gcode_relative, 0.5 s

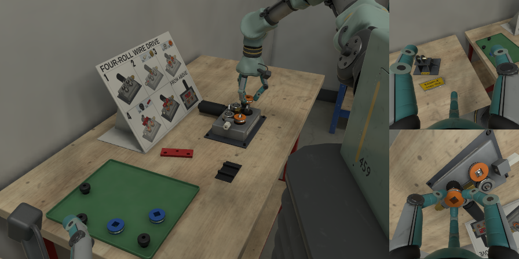R 186 -736 110, 1 -1 -100, 100 -4 1, 34, tips 0 -24 146, 21 13 146, -22 13 146. L 503 144 305, 69 -54 -47, -42 -84 35, 142, tips 0 82 147, 71 -41 147, -71 -41 147. Base. Camera 319 345 624, 4 -86 -51, -100 -5 0

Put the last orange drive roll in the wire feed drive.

T1 G91 G1 X-0.5 Y-0.4 Z-1.4 A0.0 B0.0 C0.0 S19.0
T2 G91 G1 X0.2 Y0.8 Z-0.2
